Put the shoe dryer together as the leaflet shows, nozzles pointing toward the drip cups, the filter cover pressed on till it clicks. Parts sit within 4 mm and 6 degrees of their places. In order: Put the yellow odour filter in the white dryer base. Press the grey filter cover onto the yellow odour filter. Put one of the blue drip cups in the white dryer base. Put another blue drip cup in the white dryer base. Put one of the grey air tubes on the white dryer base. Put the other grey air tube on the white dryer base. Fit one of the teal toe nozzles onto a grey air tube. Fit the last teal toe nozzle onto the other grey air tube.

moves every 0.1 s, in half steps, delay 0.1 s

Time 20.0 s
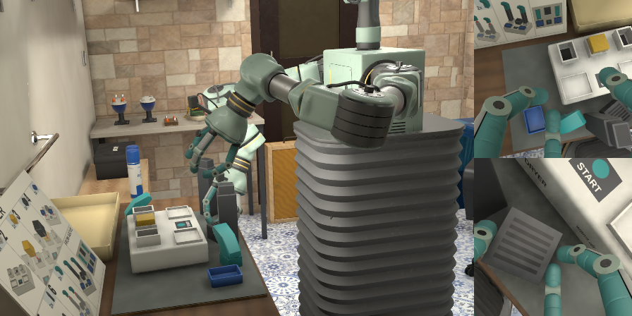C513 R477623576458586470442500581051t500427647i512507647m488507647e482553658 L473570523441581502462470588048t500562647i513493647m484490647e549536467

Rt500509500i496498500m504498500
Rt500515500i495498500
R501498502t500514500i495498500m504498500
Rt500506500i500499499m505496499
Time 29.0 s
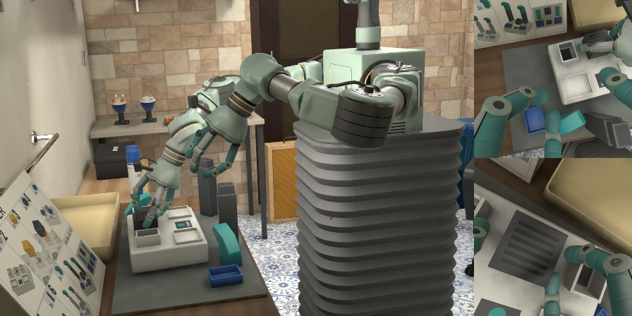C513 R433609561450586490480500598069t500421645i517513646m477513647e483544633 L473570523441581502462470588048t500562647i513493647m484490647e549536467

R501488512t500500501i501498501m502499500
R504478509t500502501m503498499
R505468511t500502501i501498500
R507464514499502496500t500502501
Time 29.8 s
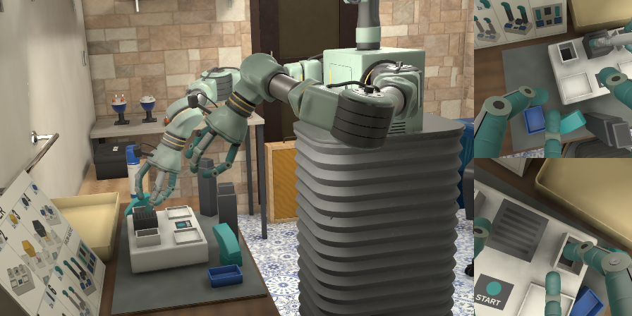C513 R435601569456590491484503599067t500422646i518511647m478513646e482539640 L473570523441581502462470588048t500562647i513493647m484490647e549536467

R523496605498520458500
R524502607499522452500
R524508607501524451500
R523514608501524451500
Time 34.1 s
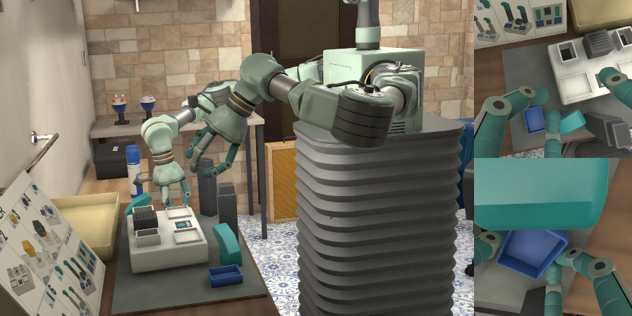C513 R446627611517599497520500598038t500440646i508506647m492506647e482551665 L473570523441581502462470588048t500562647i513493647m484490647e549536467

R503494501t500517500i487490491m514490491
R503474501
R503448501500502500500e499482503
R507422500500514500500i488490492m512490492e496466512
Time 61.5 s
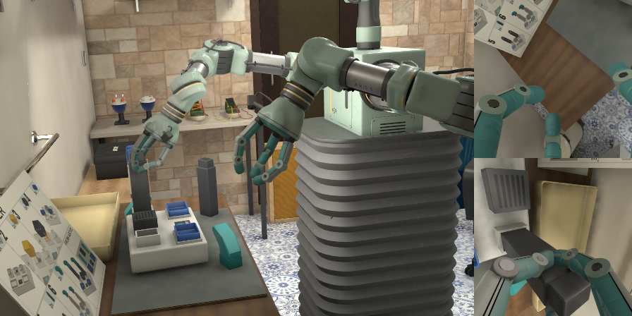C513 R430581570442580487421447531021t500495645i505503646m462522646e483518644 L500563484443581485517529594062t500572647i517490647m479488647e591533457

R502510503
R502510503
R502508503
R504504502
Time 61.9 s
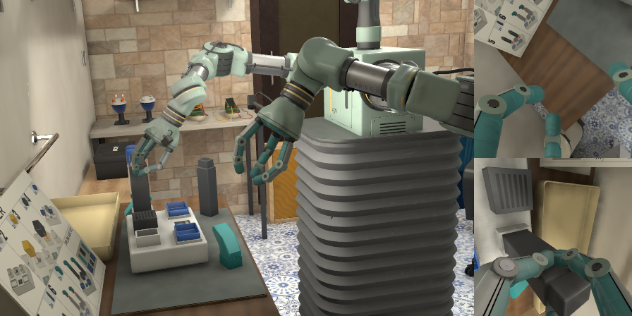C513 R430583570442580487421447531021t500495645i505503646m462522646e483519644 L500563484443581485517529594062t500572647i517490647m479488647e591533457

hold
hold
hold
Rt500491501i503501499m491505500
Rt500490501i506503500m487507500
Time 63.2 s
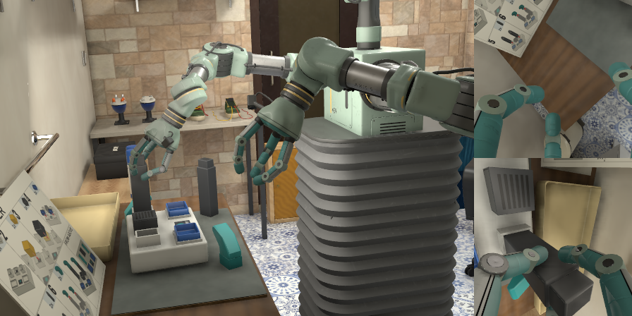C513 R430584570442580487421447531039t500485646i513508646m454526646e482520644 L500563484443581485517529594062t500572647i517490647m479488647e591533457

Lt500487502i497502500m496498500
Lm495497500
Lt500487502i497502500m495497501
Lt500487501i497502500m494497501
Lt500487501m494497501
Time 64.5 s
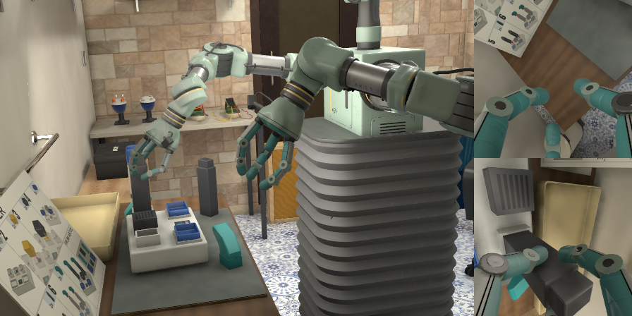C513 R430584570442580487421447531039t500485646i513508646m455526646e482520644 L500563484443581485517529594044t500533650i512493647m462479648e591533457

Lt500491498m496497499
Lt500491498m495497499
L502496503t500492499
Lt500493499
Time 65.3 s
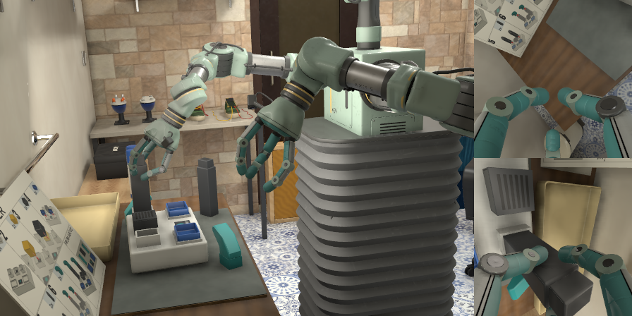C513 R430584570442580487421447531039t500485646i513508646m455526646e482520644 L500563484443581485517529594038t500515647i512493647m455474647e591533457

R505480504 L496500527499504498500
R511462505 L490502553497510499500
R513444505 L472502582494520499500
R515438507e506472508 L454500599494528499500e407484510
R515432511497502499500e506470513 L443500612492534498500
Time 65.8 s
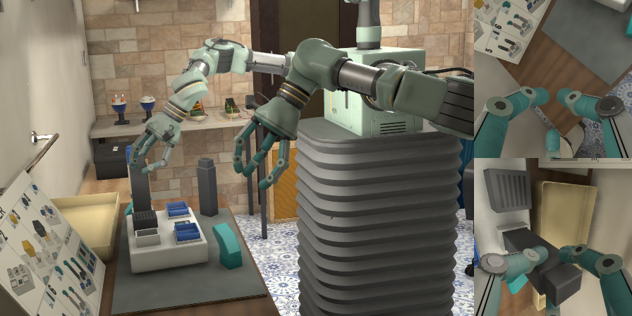C513 R431580570442580487421447531039t500485646i513508646m455526646e483516645 L498563489443581487521530593037t500514647i512493647m455474647e585532457

R517432522496504498500 L441500615492538498500
R523432545494506499500 L447504618492540498500
R531438566493508497500 L454504621493540500500
R535456594491512497500 L464508624491540501500
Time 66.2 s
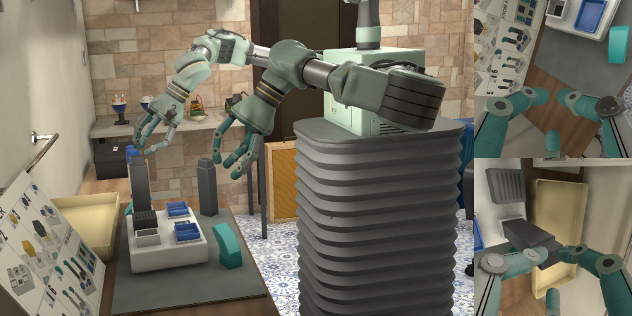C513 R434567574442580487421449534039t500485646i513508646m455526646e485509650 L486564512442581497544534583037t500514647i512493647m455474647e564528461

R537474615489514498500 L470508627491540501500
R537492629488516496500 L479512628491540501500
R537502632488516496500 L484514629491542501500
R536510631487518495500 L493516628492542503500
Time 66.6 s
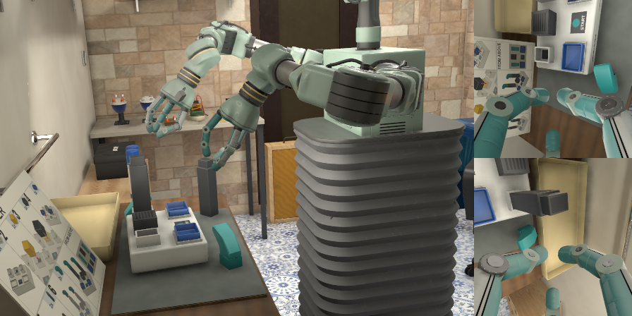C513 R441561593442580486424452543039t500485646i513508646m455526646e487505670 L480566536442581507563539567037t500514647i512493647m455474647e545527469

R535510629487518495500 L499516626492542503500
R536510631485518496500 L508518625492542503500
R536510631485518496500 L515518625491542504500
R536510631488518496500 L522518625491542504500
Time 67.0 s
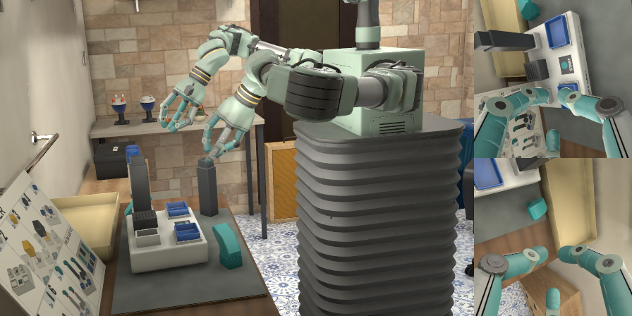C513 R447563617443580485428459556039t500485646i513508646m455526646e494508695 L479570560445581518578543546037t500514647i512493647m455474647e528527481

R535510629489518495500 L527518625492544506500
R535508626489516495500 L517518624493542505500
R535508619489514495500 L502518624493540505500
R531506605491510497500 L491516622493538505500
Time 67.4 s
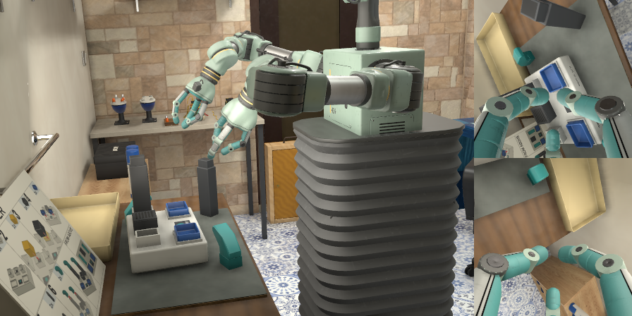C513 R453566642443581485434466567039t500485646i513508646m455526646e508515717 L483574583449581528586547520037t500514647i512493647m455474647e515527497

R525506587493508497500 L485516617495534503500
R519504567497506499500 L483516603497528502500
R516502548499506498500 L485520585498520504500
R510500525 L489524558499514503500
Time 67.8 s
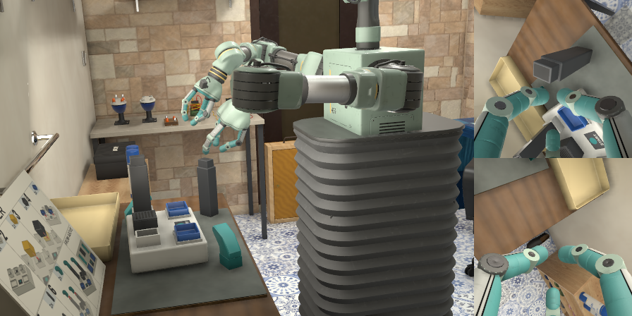C513 R458567659443581484437471572039t500485646i513508646m455526646e523522731 L480577606454581535587549499037t500514647i512493647m455474647e505528515

R506498508 L492526534499508503500
L495518513
hold
hold
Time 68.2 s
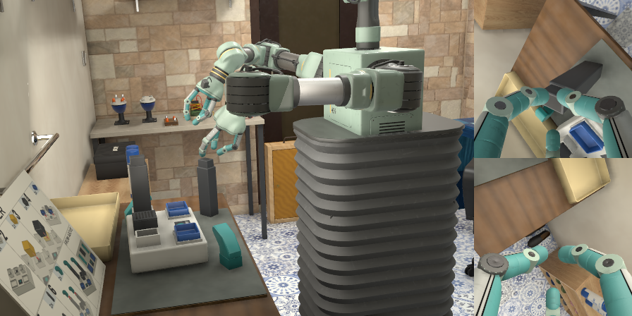C513 R459568663444581484438471573039t500485646i513508646m455526646e526523733 L478582615455581538586551493037t500514647i512493647m455474647e503531522

hold
hold
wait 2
R502496496 L504498495
hold
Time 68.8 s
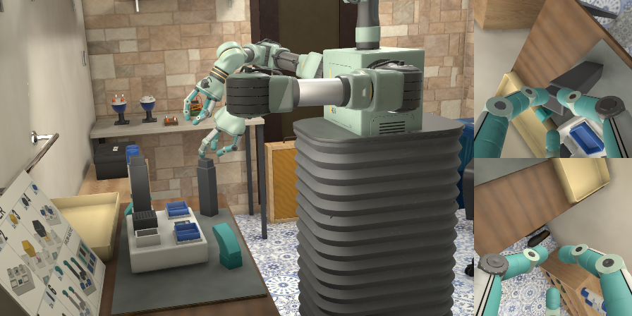C513 R458568663444581485438471573039t500485646i513508646m455526646e526523733 L478583615455581538586551493037t500514647i512493647m455474647e503531522

R504496495
hold
hold
hold
L498518501500502500500
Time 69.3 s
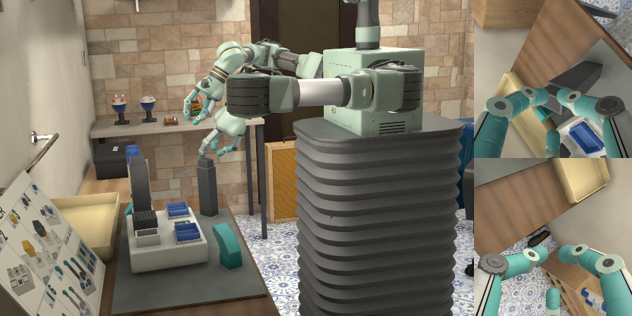C513 R459568663444581485438471573039t500485646i513508646m455526646e526523733 L478583614455581538586551493037t500514647i512493647m455474647e503531522

L492540506
L490556510
L488558511
L490552510e498550508
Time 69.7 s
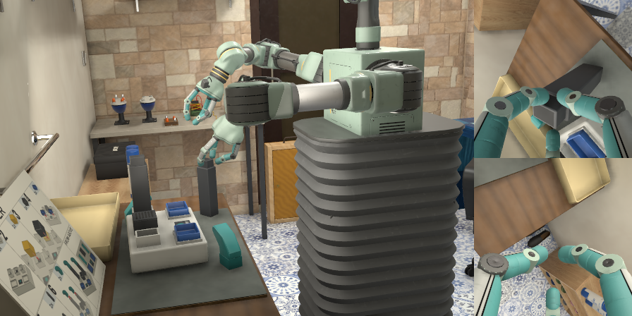C513 R459568662444581485438471573039t500485646i513508646m455526646e526523733 L476590616456581538586551492037t500514647i512493647m455474647e502536523

L491542508
L496526505
hold
hold
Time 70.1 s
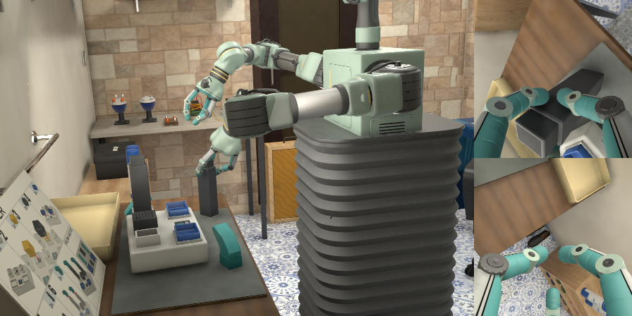C513 R459568663444581485438471573039t500485646i513508646m455526646e526523733 L474598617456581538586551492037t500514647i512493647m455474647e502543525

hold
Lt500495500i496502500m504502500
R502498499 Li495503500
Lt500494500i495503500m504503500
Lt500494500i495503500m504503500
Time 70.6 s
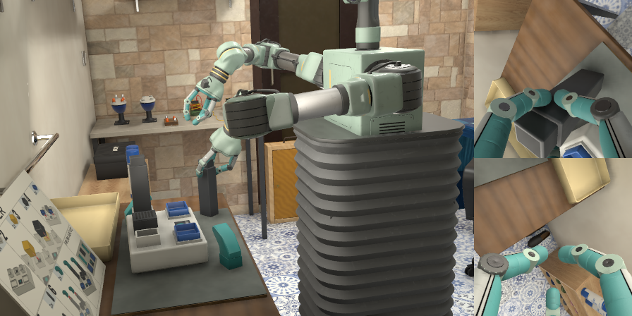C513 R459568662444581485438471573039t500485646i513508646m455526646e526523733 L474598617456581538586551492031t500510647i509495647m457475647e502543525

Li495503500m504503500
Li496502499m501500500
Lt500491495i489507492m511506498
L502494499t500484490i479513484m522512495
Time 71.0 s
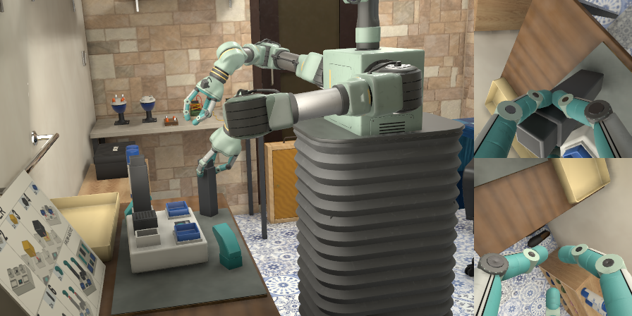C513 R458568663444581485438471573039t500485646i513508646m455526646e526523733 L474598617456581538586551492025t500507648i506496648m459477647e502543525

L502472499t500478485i473516476m530517490
L502442496
L498406487500492500500i474516478
L491384472500484500500t500481487
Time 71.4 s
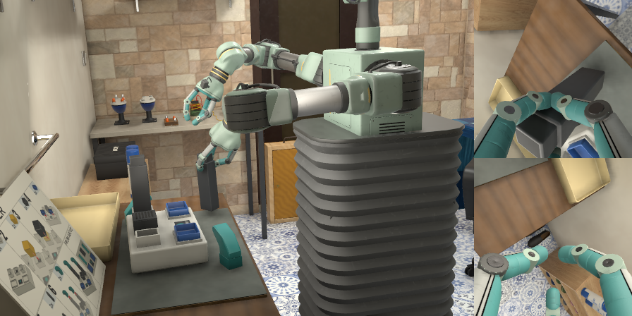C513 R458568663444581485438471573039t500485646i513508646m455526646e526523733 L474592617456581538586551492021t500504646i505495647m461478646e502540525

L478388443500474500500
L465410413500468500500
L453440389500460500500e526464436
L447462379501456502500
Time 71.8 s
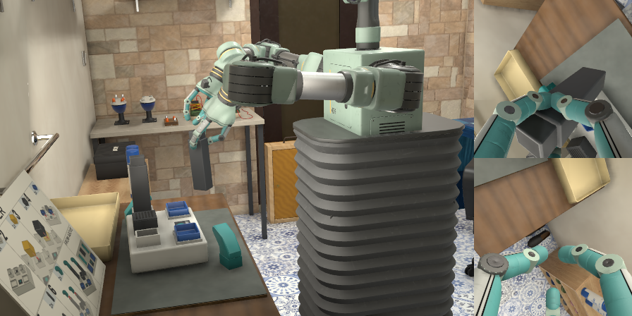C513 R459568663444581484438471573039t500485646i513508646m455526646e526523733 L470575608451581531586551504021t500504646i505495647m461479646e504525519

L444478376500454500500
L444482376500452500500
L445484377500452500500
L445484377498452501500
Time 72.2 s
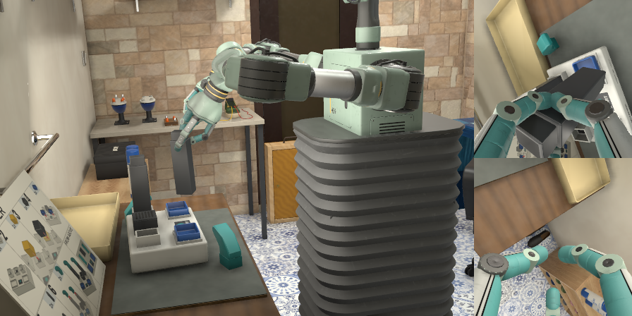C513 R458568662444581485438471573039t500485646i513508646m455526646e526523733 L458569582443581514580550533021t500504646i505495647m461479646e510522507

L444484376498454501500
L443484374498456501500
L446490375500458500500e519508468
L447496379500462500500
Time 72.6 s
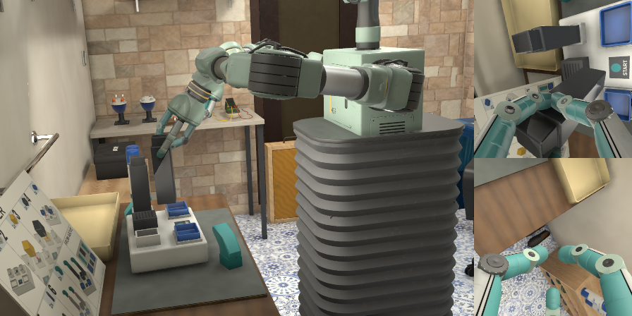C513 R459568663444581484438471573039t500485646i513508646m455526646e526523733 L448567562442581499569551552021t500504646i505495647m461479646e515519499

L455510395500470500500
L465526417498478501500
L482538449
L494538477499494503500
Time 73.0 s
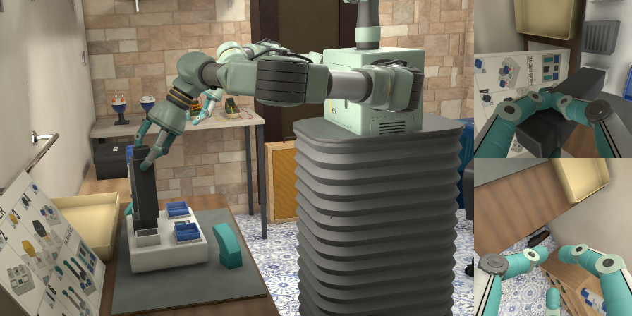C513 R458568662444581485438471573039t500485646i513508646m455526646e526523733 L439569541443581487557550565021t500504646i505495647m461479646e517522495

L501526494
hold
L503500501500500500500
hold
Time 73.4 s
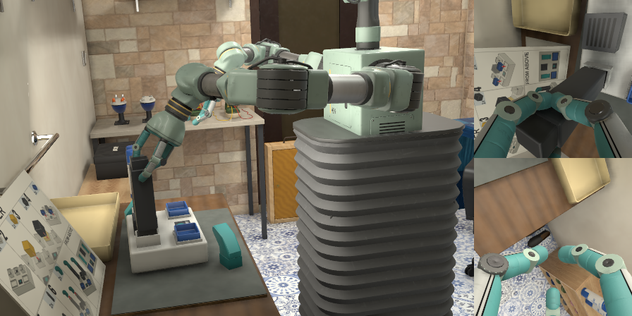C513 R459568663444581485438471573039t500485646i513508646m455526646e526523733 L438575538443581485555551566021t500504646i505495647m461479646e518525494

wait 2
L503500501496502501500
L502504503491504501500
L502506503
L504508502
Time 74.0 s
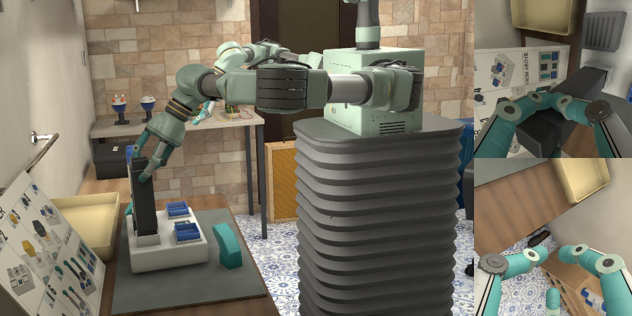C513 R458568663444581485438471573039t500485646i513508646m455526646e526523733 L438575539443581484555552565021t500504646i505495647m461479646e517525494

L504510499
L504510499
L503510498
L502510499
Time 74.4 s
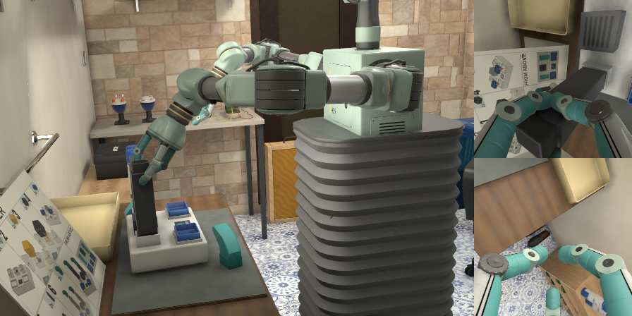C513 R458568663444581485438471573039t500485646i513508646m455526646e526523733 L438577539443580483556554563021t500504646i505495647m461479646e517526495

L503514498i475517478
L503496498
hold
hold
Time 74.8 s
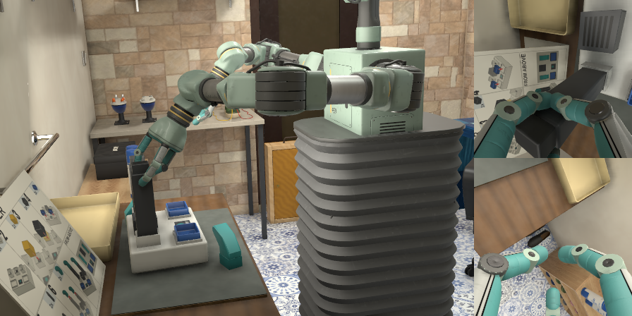C513 R459568663444581484438471573039t500485646i513508646m455526646e526523733 L438579539443580483556554563021t500504645i505495647m462478646e517527495

hold
hold
hold
L502488499
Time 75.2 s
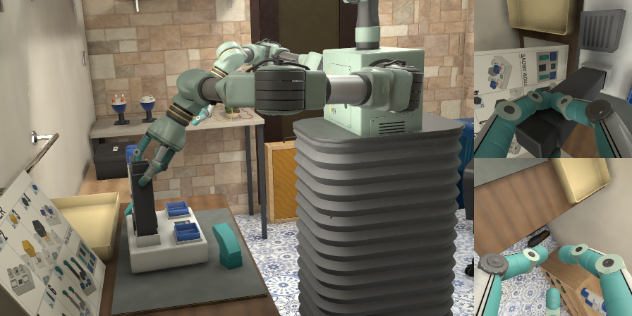C513 R458568663444581485438471573039t500485646i513508646m455526646e526523733 L438578539443580483556554563021t500504645i505495647m461478646e517526495

L502480499
L502480499
hold
hold
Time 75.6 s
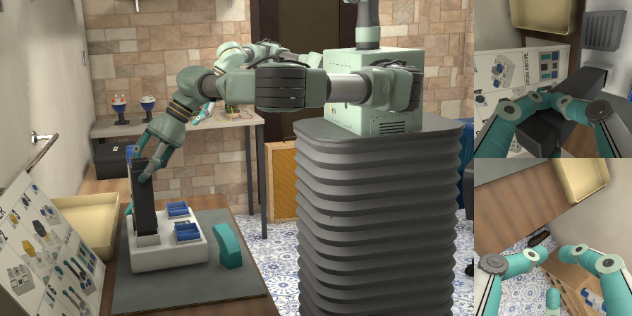C513 R458568663444581485438471573039t500485646i513508646m455526646e526523733 L438575539443580483556554563021t500504645i505495647m461478646e517525495

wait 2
L503500498497502499500
L505504497
L506506498497502499500
L504506499
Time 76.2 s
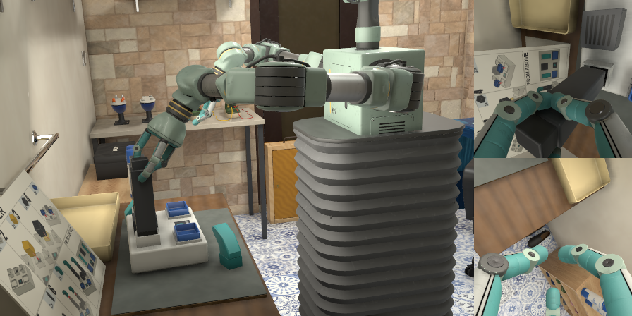C513 R458568663444581485438471573039t500485646i513508646m455526646e526523733 L438576539443580483557554562021t500504645i505495647m461478646e517525495

L503508498
L502510499
L503510498
L502510499
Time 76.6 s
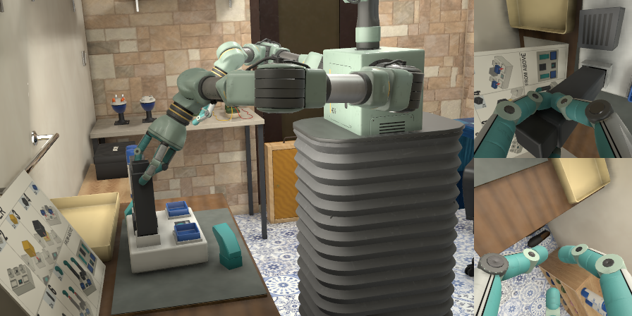C513 R458568663444581485438471573039t500485646i513508646m455526646e526523733 L438578539443580482557554562021t500504645i505495647m461478646e517526495

L503510498
L503510498
L503510498
L503510498
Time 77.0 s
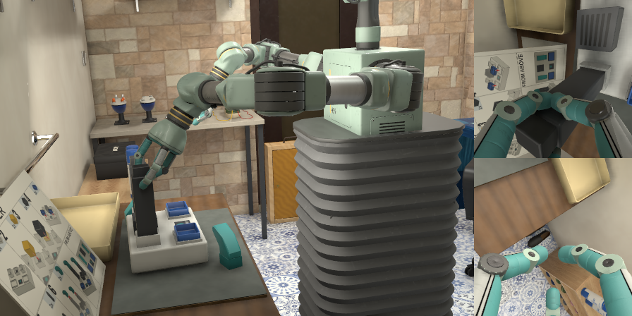C513 R458568663444581485438471573039t500485646i513508646m455526646e526523733 L438580539443580482557554562021t500504645i505495647m461478646e517527495

L502510499
L503510501
L503512501
L504512499
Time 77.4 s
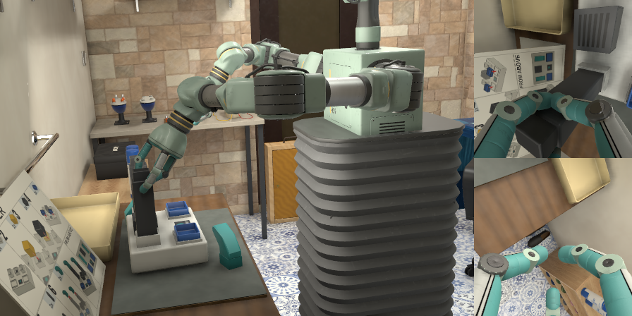C513 R458568663444581485438471573039t500485646i513508646m455526646e526523733 L438582539443580482557554562021t500504645i505495647m461478646e516528495

hold
hold
Lt500491493i484511487m515508496
Lt500509501i506498500m488493500
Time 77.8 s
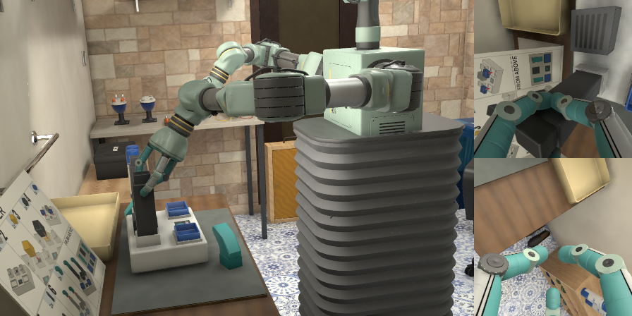C513 R459568663444581485438471573039t500485646i513508646m455526646e526523733 L438584539443580482557554562021t500504645i505495647m461478646e516529495

Lt500510501m487492500
L501500497t500509502i506498501m487492500
Lt500505501m496498500
Li502499500m503502500
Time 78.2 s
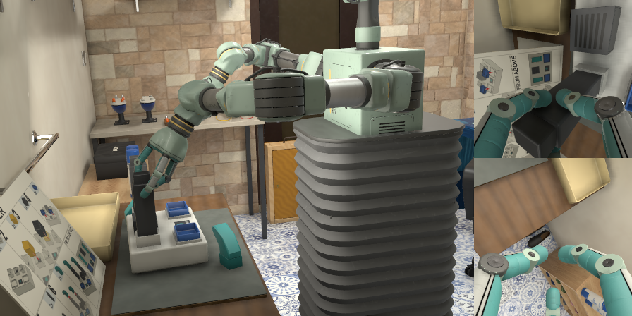C513 R458568663444581485438471573039t500485646i513508646m455526646e526523733 L438584539443580482557554562036t500512646i509494646m452472647e516530495

Lm505503500
Lm505502500
hold
hold
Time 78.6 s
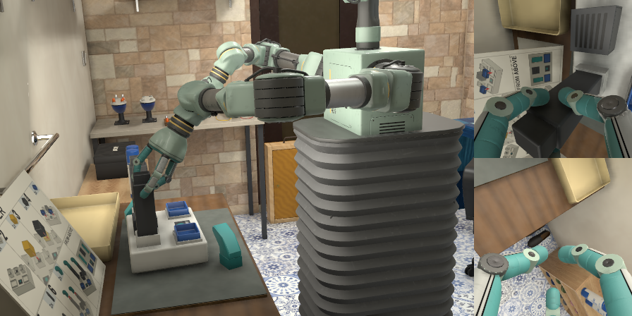C513 R459568663444581485438471573039t500485646i513508646m455526646e526523733 L438584539443580482557554562039t500516647i511493647m453473646e516530495

Rt500502500i499499500
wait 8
R505502472496502498500 L507474500
R509510443488502493500 L513448501
R515518408480504489500 L520422501
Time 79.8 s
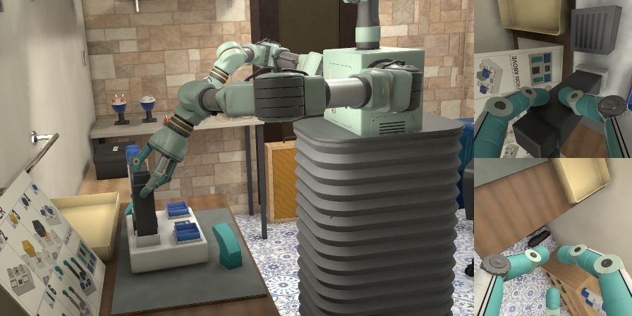C513 R459568662444581484439472574037t500487646i512507646m455526646e525523733 L438584539443580482557554562038t500516647i512493647m455473647e516529495

R519524386474506484500 L530412494500502500500
R521528372473508478500 L546414478500504500500
R521528367469510473500 L565424460503506501500
R520528366471512469500e416508417 L584450438504508499500
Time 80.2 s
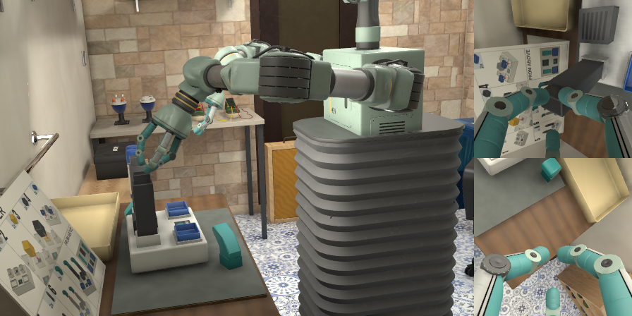C513 R461572645450583476439486578037t500487646i512507646m455526646e513523724 L442570539442580483557555561038t500516647i512493647m455473647e520519492

R521528367472512466500 L600474422504508499500
R519528368477514463500 L606498411504510499500
R519528368480514460500 L608510410504510499500
R519528368485516460500 L603516410504510499500
